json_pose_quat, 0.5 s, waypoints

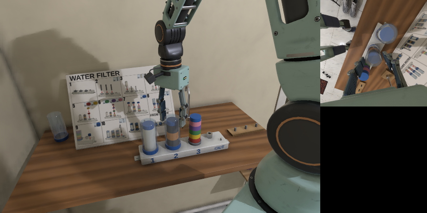R 416 -78 1012, 0 0 -100, 98 20 0, 65. Base. Camera 0 336 1367, 67 -58 -47, -68 -74 -5
{"arm": {"position": [0.416, -0.078, 1.012], "rotation": [0.002, 0.630, 0.776, 0.000], "gripper": 0.065}, "base": [0.000, 0.000, 0.000]}

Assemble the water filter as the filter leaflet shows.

{"arm": {"rotation": [0.002, 0.616, 0.788, -0.001], "gripper": 0.048}}
